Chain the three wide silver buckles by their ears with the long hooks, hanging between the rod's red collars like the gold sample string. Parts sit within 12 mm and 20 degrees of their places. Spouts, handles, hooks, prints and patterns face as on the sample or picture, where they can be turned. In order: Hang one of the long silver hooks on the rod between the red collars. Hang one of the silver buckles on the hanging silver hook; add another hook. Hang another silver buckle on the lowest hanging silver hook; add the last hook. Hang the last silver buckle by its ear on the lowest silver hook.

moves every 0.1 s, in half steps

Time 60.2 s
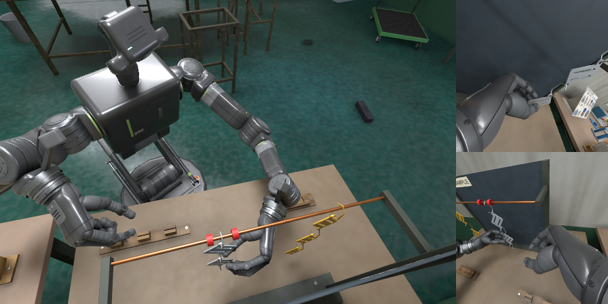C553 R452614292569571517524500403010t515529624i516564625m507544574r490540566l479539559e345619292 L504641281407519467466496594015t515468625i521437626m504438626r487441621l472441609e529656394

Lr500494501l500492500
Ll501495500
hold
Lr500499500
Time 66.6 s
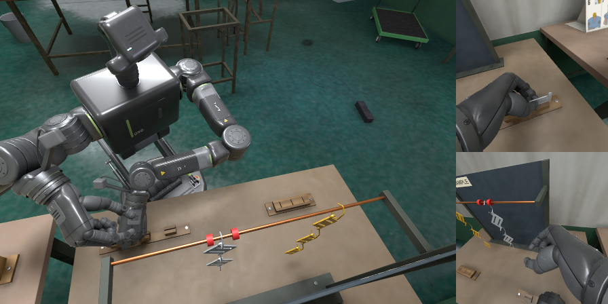C553 R452614291569571517524500403010t515529624i516564625m507544574r490540566l479539559e346619292 L421681304452587488476500597000t515460624i521447626m504446625r487453622l472450609e509644371

Lt500493498
hold
hold
L501490503
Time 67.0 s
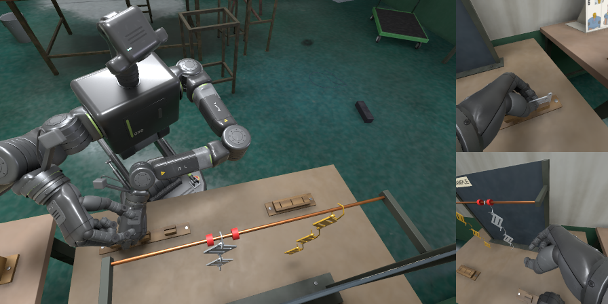C553 R452614291569571517524500403010t515529624i516564625m507544574r490540566l479539559e346619292 L421681304452587488476500597000t515461624i521447626m504447625r487453621l472451609e509644371

L501480503
L508468503499500502500e508480501
L518460504502498507500e517478506
L545462503505496515500
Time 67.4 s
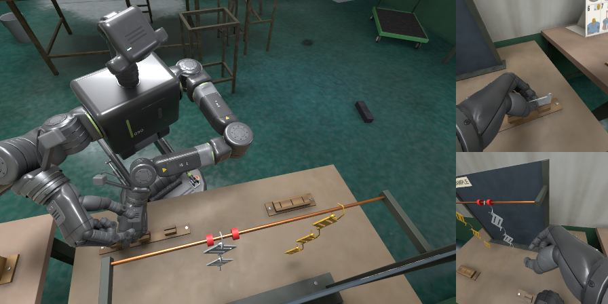C553 R452614291569571517524500403010t515529624i516564625m507544574r490540566l479539559e346619292 L423675304449585488476499597000t515461624i521447626m504447625r487453621l472451609e511641371

L571470504511494523500
L596480504513490528500
L609486504516490533500
L613490504517488536500
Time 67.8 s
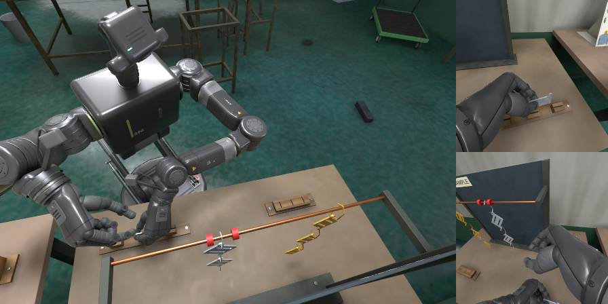C553 R452614292569571517524500403010t515529624i516564625m507544574r490540566l479539559e346619292 L440672304435575492471485595000t515461624i521447626m504447625r487453621l472451609e523644381

L615490504516488538500e562520577
L615490504516488538500
L617490505517490536500
L615492504517490536500
